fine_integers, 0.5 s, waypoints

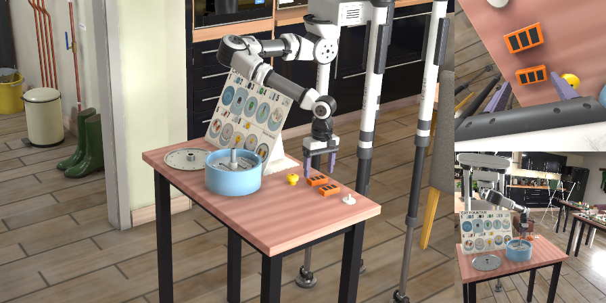R 414 305 841, 1 -1 -100, 100 2 1, 81. Base. Camera 1495 1881 1763, -39 -82 -41, -91 42 1
41364,30507,84084,21937,22349,39,8111,0,0,0

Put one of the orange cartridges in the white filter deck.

41686,30604,83510,21999,22405,-9,8111,-5,9,0
